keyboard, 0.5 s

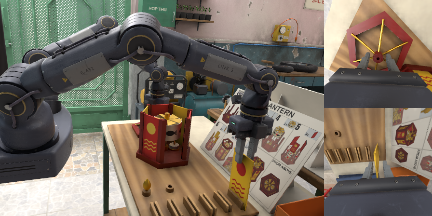R 254 332 621, 0 100 0, 94 0 34, 28. L -2 426 1109, -1 100 0, 79 1 -61, 48. Base. Camera 1251, 2 31 95, 100 -7 0

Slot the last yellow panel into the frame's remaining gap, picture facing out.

R> f1 x28 L> x40
